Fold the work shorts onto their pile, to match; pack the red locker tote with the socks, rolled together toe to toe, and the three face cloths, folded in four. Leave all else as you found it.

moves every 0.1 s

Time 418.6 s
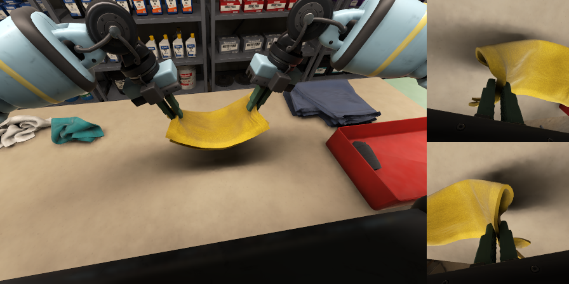C552 R527576338469595496594531513007e608535299 L476577331531595505594469513010e399543284 E491552

B494465500
B494465499
B494464499
B494463500
B494462500
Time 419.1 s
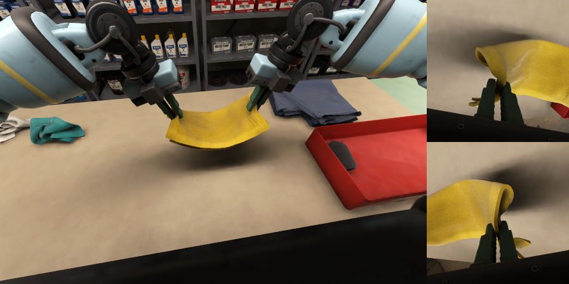C552 R527576338469595496594531513007e610535299 L476576331531595505594469513010e401543284 E491552

B494461500
B494461499
B494460499
B494460499
B494460500
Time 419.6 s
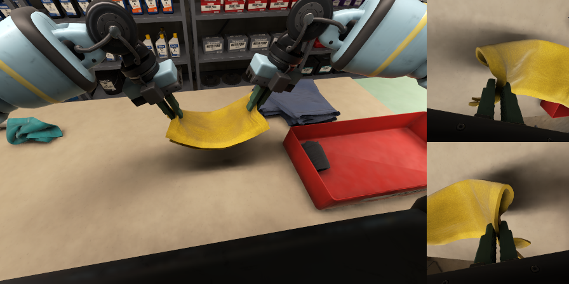C552 R527576338469595496594531513007e610535299 L476577331531595505594469513010e401543284 E491552

B494459500
B493459500
B493459499
B494458499
B494458499
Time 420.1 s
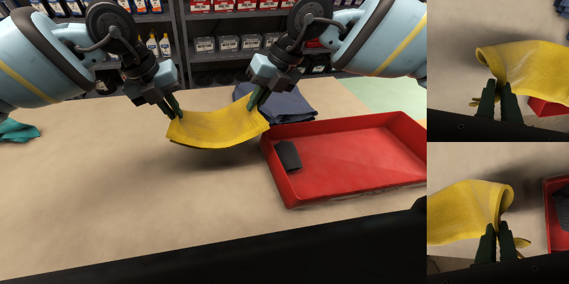C552 R527576338469595496594531513007e607535299 L476576331531595505594469513010e399543284 E491552

B493458500
B493458500
B494458500
B494459499
B493459499
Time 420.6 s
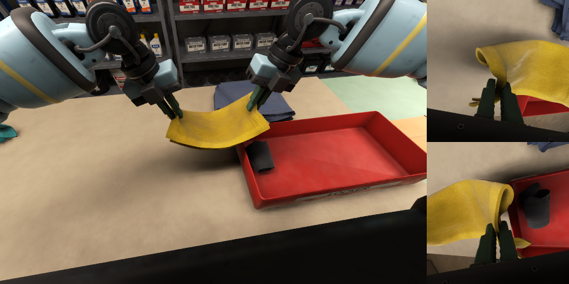C552 R527576338469595496594531513007e607535299 L476576331531595505594469513010e398543284 E491552

B493459499
B494458500
B494459500
B494459500
B493460499
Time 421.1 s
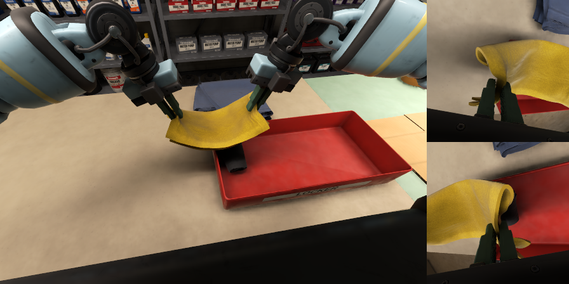C552 R527576338469595496594531513007e607535298 L476577330531595504594469513010e398543284 E491552

B493460499
B494461499
B494461500
B494462500
B494463500
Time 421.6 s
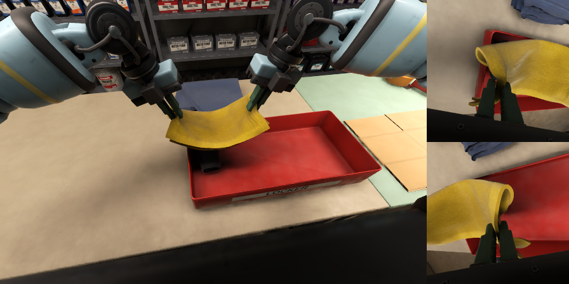C552 R527576338469595496594531513007e607535298 L476577330531595504594469513010e398543284 E491552

B495464499
B495464499
B495465500
B494466500
B494467500
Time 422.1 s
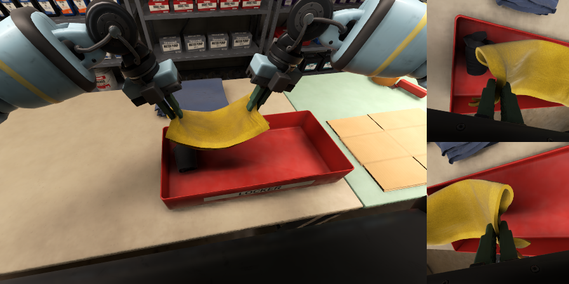C552 R527576338469595496594531513007e607535298 L476577330531595504594469513010e398543284 E491552

B495467499
B495468499
B495469500
B496471500
B496472500
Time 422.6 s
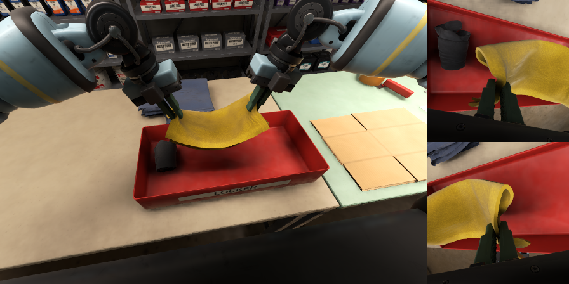C552 R527576338469595496594531513007e607535299 L476576331531595505594469513010e398543284 E491552

B496473499
B496474500
B496475500
B496476500
B496478499
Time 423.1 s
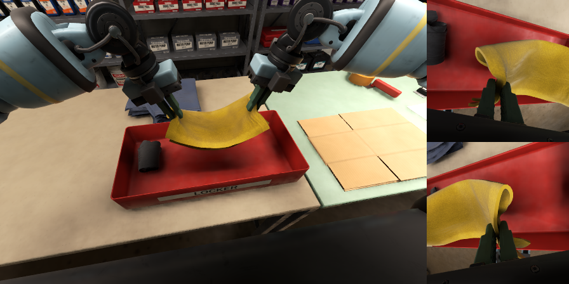C552 R527576338469595496594531513007e609535298 L476577331531595504594469513010e400543284 E491552

B497479499
B497480500
B497482500
B497483500
B498485500
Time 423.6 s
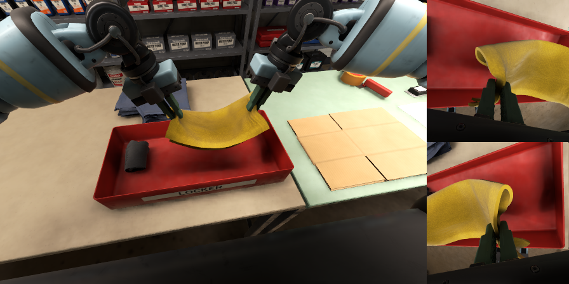C552 R527576338469595496594531513007e607535299 L476577331531595504594469513010e398543284 E491552

B498486500
B498487500
B498488500
B498490500
B499492500
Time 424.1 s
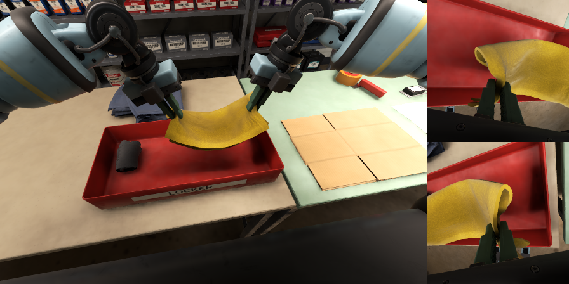C552 R527576338469595496594531513007e608535298 L476576331531595504594469513010e399543284 E491552

B499494500
B499495500
B499496500
hold
hold
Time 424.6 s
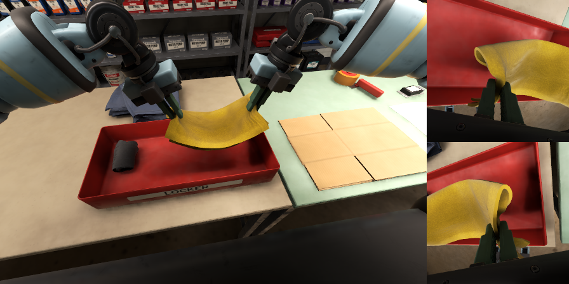C552 R527576338469595496594531513007e607535299 L476576331531595505594469513010e398543284 E491552

hold
hold
hold
hold
hold
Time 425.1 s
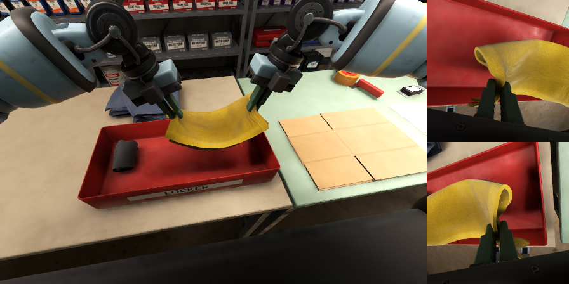C552 R527576338469595496594531513007e607535299 L476576331531595505594469513010e398543284 E491552

hold
R504501501 L504502500
R508502501 L508505501
R513503502500500499500 L513508501
R516504503500499499500 L515511502500499500500
R518504504500499499500 L517514502
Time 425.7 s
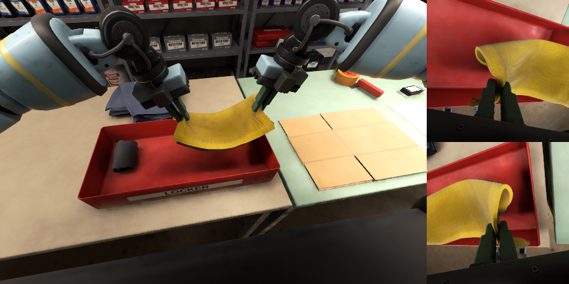C552 R532577338470595496595530513007e610536297 L481580331531595505594469513010e402544286 E491552

R519504504500499499500 L519515502500499500500
R517504503500499499500 L519516502
R515505502500499499500 L518517502500499501500
R513504502500499498500 L516517502
R511503502 L515518502
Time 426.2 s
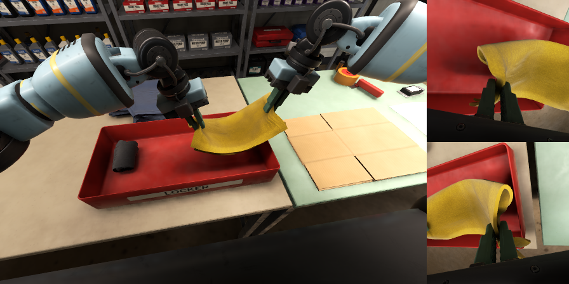C552 R541579340473596495595528515007e614537294 L491589332530595505594470515010e409548289 E491552

R509502502501500499500 L514519503
R508502502501500499500 L514520502
R508502501500500498500 L513521502
R507502501500500498500 L513521502
R506502501 L512522502
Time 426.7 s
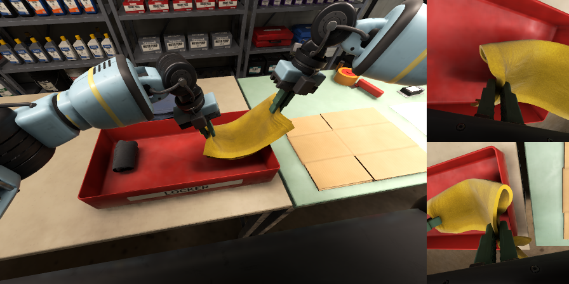C552 R545581341475597496596525515007e616538293 L498599333530595505594469515010e416553290 E491552

R505502501500500499500 L511522502
R504503501500500498500 L511523502
R503503501501500498500 L511523502
R502505500501500498500 L510523502
R501507500500500498500 L509522502
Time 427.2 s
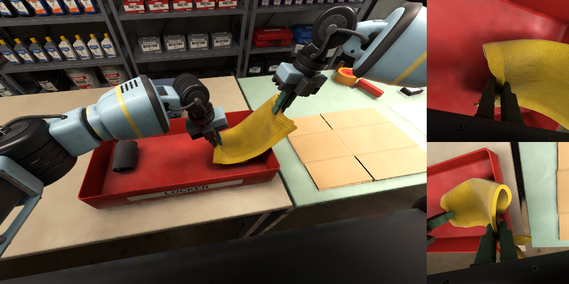C552 R547582341478598497596522515007e616538292 L504612334530595505594470514010e422560290 E491552

R500511500500500498500 L509522502
R499514500501500497500 L508523501
R499515499 L508520501
R499513499500500498500 L506516501
R499510500 L504512501
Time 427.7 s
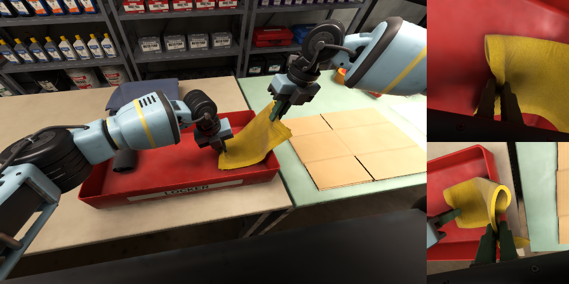C552 R547589341482598497597518515007e615540293 L508623335530595505594470514010e427565290 E491552

R498507500 L503509500
L501505500
R500501500 L500502500
hold
L500501500499499500500
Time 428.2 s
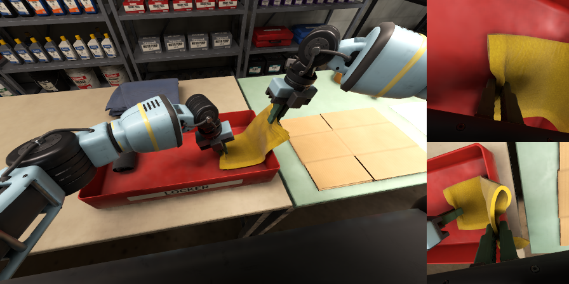C552 R547591341482598497597518515007e615541294 L509625335530595505594469514010e428566290 E491552

hold
R500500500500500499500 L500500500500500500500
hold
L500500500500500500509
R499501500501500499500 L499500500500500501500
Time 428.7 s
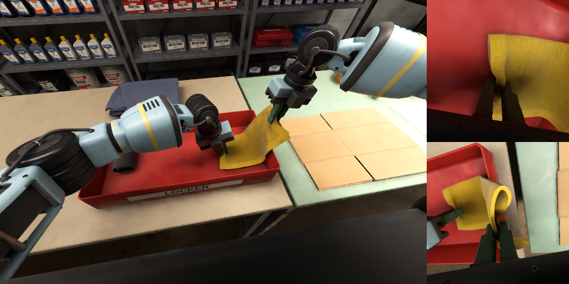C552 R547591341483599497597517515007e615541294 L509625335530595505594469515013e428566290 E491552

R497501500501500498500 L497499499499500502510
R496501499 L496498499499500503506
R496502499500500498500e496495503 L496498500500500503505
R496502499500500497500 L496499500500500503500
R495501499501500497500 L496499499499500503516
